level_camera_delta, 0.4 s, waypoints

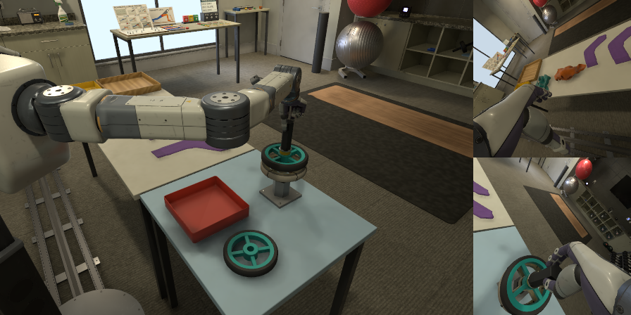R 169 460 930, 0 100 0, 43 0 91, 23, tips 15 28 124, 24 63 124, 6 69 125, -10 43 56, -22 42 51. L -869 369 1179, 0 100 0, -40 0 -92, 96, tips 15 12 123, 21 -106 124, 4 -106 125, -13 -107 122, -28 -104 102. Base. Camera 765, 0 54 84, 100 0 0

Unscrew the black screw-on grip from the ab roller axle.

R505501499500424500485t497528489i498490497m500483493r500500500l501499501 L501500500500500500500 B500500500
